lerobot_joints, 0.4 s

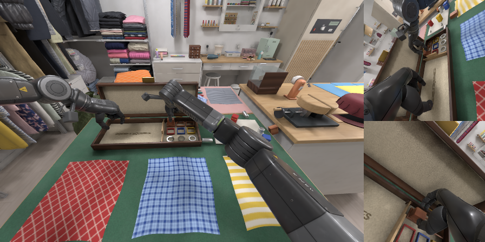R joints 87 0 -62 59 35 -82 50, 684 28 871, 0 0 -100, 100 -1 0, 31, tips 15 24 124, 24 70 126, 7 70 126, -10 40 65, -22 39 57. L joints -30 136 29 96 -39 32 136, 569 260 927, 15 10 -98, -57 82 -1, 26, tips 15 -19 124, 15 -75 125, 6 -43 74, -10 -40 66, -21 -39 59. Torso joints 179. Base. Head -3 30. Camera 171 -3 1270, 77 -4 -64, -5 -100 1
{"right_j1.pos": 87.5, "right_j2.pos": 0.2, "right_j3.pos": -61.8, "right_j4.pos": 58.7, "right_j5.pos": 35.3, "right_j6.pos": -82.2, "right_j7.pos": 49.8, "right_grip.pos": 32, "right_thumb_x.pos": 15.1, "right_thumb_y.pos": 24.1, "right_thumb_z.pos": 124.3, "right_index_x.pos": 24.1, "right_index_y.pos": 69.5, "right_index_z.pos": 125.7, "right_middle_x.pos": 6.5, "right_middle_y.pos": 69.8, "right_middle_z.pos": 125.6, "right_ring_x.pos": -10.3, "right_ring_y.pos": 40.3, "right_ring_z.pos": 65.1, "right_little_x.pos": -21.8, "right_little_y.pos": 39.2, "right_little_z.pos": 57.0, "left_j1.pos": -30.3, "left_j2.pos": 135.6, "left_j3.pos": 28.6, "left_j4.pos": 96.1, "left_j5.pos": -38.8, "left_j6.pos": 32.4, "left_j7.pos": 136.0, "left_grip.pos": 27, "left_thumb_x.pos": 14.6, "left_thumb_y.pos": -18.6, "left_thumb_z.pos": 124.3, "left_index_x.pos": 15.1, "left_index_y.pos": -75.0, "left_index_z.pos": 125.4, "left_middle_x.pos": 6.2, "left_middle_y.pos": -43.5, "left_middle_z.pos": 74.4, "left_ring_x.pos": -10.2, "left_ring_y.pos": -40.1, "left_ring_z.pos": 66.3, "left_little_x.pos": -21.4, "left_little_y.pos": -39.2, "left_little_z.pos": 59.5, "t1.pos": 178.9, "forward.pos": 0.0, "left.pos": 0.0, "turn_left.pos": 0.0, "pan.pos": -2.9, "tilt.pos": 30.0}

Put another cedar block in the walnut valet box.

{"right_j1.pos": 86.1, "right_j2.pos": 9.9, "right_j3.pos": -60.1, "right_j4.pos": 75.4, "right_j5.pos": 37.3, "right_j6.pos": -84.8, "right_j7.pos": 45.0, "right_grip.pos": 40, "right_thumb_x.pos": 15.1, "right_thumb_y.pos": 19.9, "right_thumb_z.pos": 124.3, "right_index_x.pos": 24.1, "right_index_y.pos": 73.9, "right_index_z.pos": 125.7, "right_middle_x.pos": 6.5, "right_middle_y.pos": 74.2, "right_middle_z.pos": 125.6, "right_ring_x.pos": -10.4, "right_ring_y.pos": 40.4, "right_ring_z.pos": 65.8, "right_little_x.pos": -21.0, "right_little_y.pos": 39.3, "right_little_z.pos": 59.7, "left_j1.pos": -30.3, "left_j2.pos": 135.7, "left_j3.pos": 28.6, "left_j4.pos": 96.1, "left_j5.pos": -38.8, "left_j6.pos": 32.4, "left_j7.pos": 136.1, "left_grip.pos": 27, "left_thumb_x.pos": 14.8, "left_thumb_y.pos": -18.9, "left_thumb_z.pos": 124.3, "left_index_x.pos": 15.1, "left_index_y.pos": -74.6, "left_index_z.pos": 125.4, "left_middle_x.pos": 6.1, "left_middle_y.pos": -43.4, "left_middle_z.pos": 74.4, "left_ring_x.pos": -10.4, "left_ring_y.pos": -40.7, "left_ring_z.pos": 66.4, "left_little_x.pos": -21.1, "left_little_y.pos": -39.2, "left_little_z.pos": 59.5, "t1.pos": 178.9, "forward.pos": -0.1, "left.pos": -0.1, "turn_left.pos": 0.0, "pan.pos": -2.9, "tilt.pos": 30.0}
